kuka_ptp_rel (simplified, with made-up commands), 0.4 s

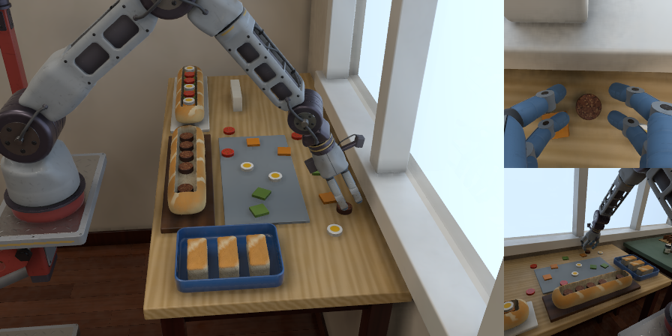R joints 3 43 98 11 13 75, 970 -21 50, 45 2 -89, 5 -100 0, 47, tips 18 -32 146, 18 31 146, -18 31 147, -18 -31 147. Torso joints 427. Base. Camera 651 -1032 779, 8 84 -54, 100 -9 0

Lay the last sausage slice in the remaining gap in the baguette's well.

PTP_REL {A1 -1.75, A2 0.89, A3 -0.25, A4 -24.92, A5 -1.65, A6 33.60}
GRIP(47.1)
